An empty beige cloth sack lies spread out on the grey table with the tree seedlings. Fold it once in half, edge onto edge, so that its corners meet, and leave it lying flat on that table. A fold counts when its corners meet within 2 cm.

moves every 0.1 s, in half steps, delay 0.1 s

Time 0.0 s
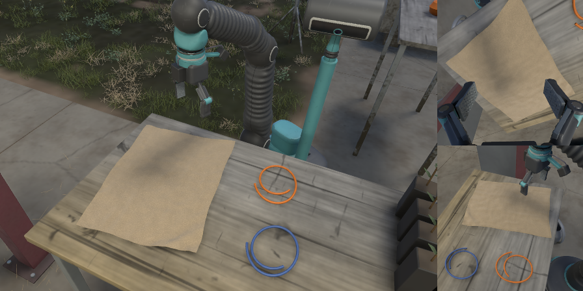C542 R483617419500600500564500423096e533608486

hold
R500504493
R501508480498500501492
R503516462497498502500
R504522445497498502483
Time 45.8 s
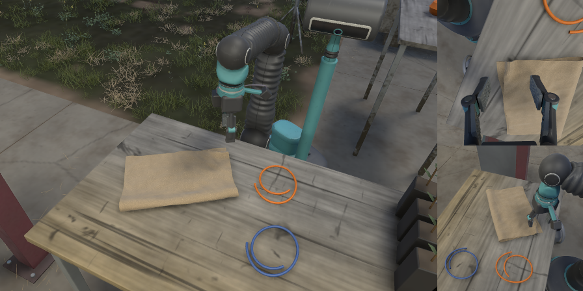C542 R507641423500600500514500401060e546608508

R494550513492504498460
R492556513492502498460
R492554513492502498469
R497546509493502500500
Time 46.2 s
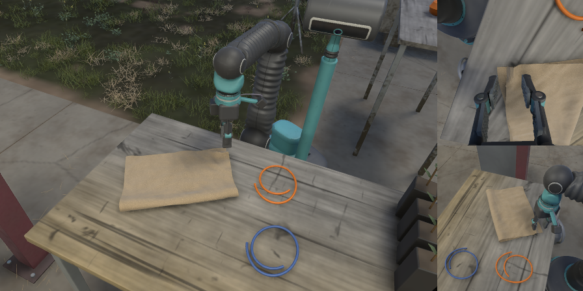C542 R506651426501600494511494401026e549609514

R497536507
R498528501
R500524500
R500514500
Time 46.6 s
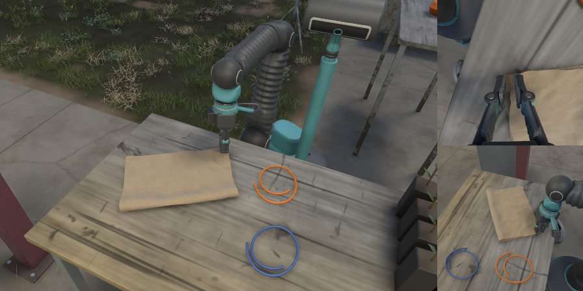C542 R505659427501600491510491401014e551610516

hold
hold
R500504500500500500497
R499504503500500500495
hold
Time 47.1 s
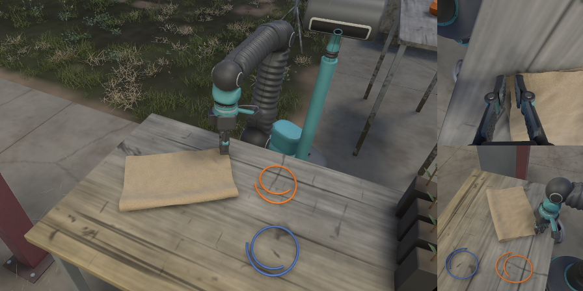C542 R505660427501600491510491401013e551610517

R499504506499500498495
R500504507497500499500
R500504507497500499500
R500504507497500499500
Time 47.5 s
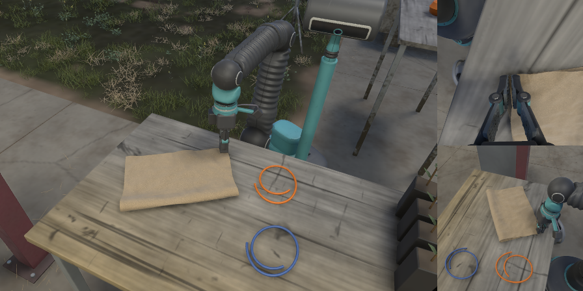C542 R505660428501599490510490401004e552610518

R497504507497500499500
R499504506497500499500
R499504503
R499498503
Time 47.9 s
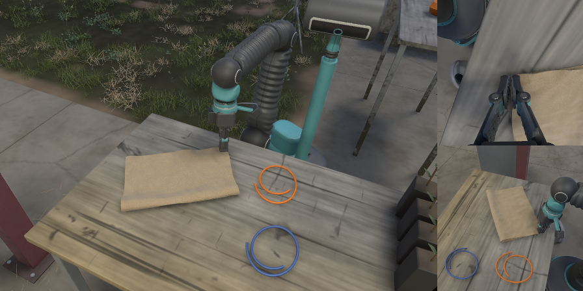C542 R505660430501599487510487401004e554611519

R499494503500500500510
R500492500
R500492500
R500494500
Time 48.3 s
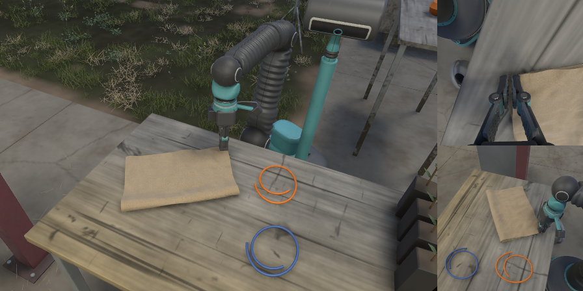C542 R505659430501599487510487401004e554611519

R500494500502500499517
R502486496
R503474491504500499516
R504458485508498502500
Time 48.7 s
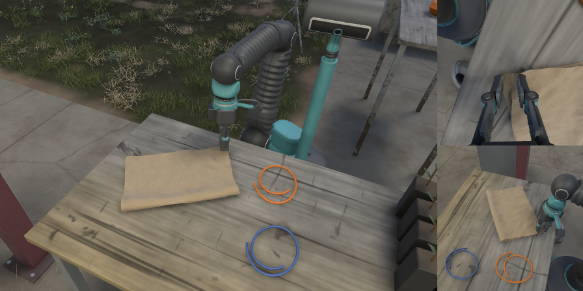C542 R505657429501599488510488401023e554611519

R507448481511496502524
R508442480511496502500
R507442481510498501515
R506454484509498499500
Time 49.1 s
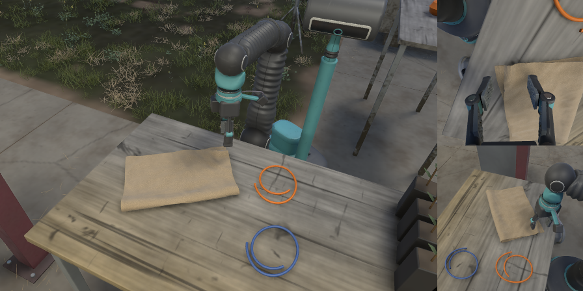C542 R507645425500600496513496401055e549609513

R504468488507498500500
R501484494
hold
R500500500
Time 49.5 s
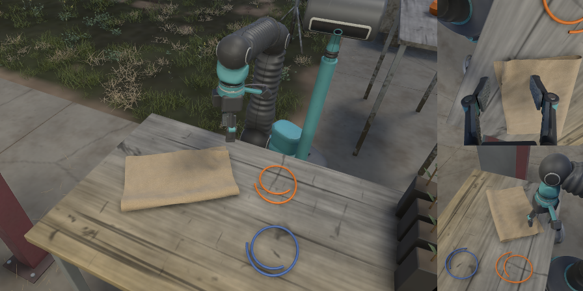C542 R507639423500600500514500401060e546608508

hold
R500502500500500500492
R498512504
R496524508497500499475
R494540513496502501500
